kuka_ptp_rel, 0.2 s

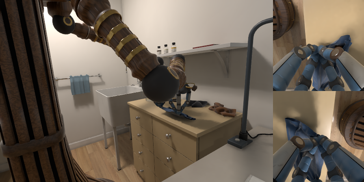R joints 61 39 -90 107 40 -103 -95, 588 -223 218, 0 0 -100, -71 71 0, 0, tips 0 -7 178, 11 0 184, 1 10 182, -13 -2 181. L joints 17 77 -114 95 74 -68 -52, 592 -40 220, 0 0 -100, 71 70 0, 0, tips 0 8 181, 11 -2 181, -2 -9 183, -14 -2 181. Torso joints 462. Base. Camera 0 -781 494, 48 86 -18, 86 -50 -7

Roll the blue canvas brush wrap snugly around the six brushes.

R: PTP_REL {A1 1.02, A2 -0.51, A3 -1.17, A4 0.08, A5 -0.64, A6 0.55, A7 -0.19}
L: PTP_REL {A1 -0.05, A2 -0.67, A3 -0.47, A4 -0.02, A5 -0.80, A6 0.32, A7 0.44}
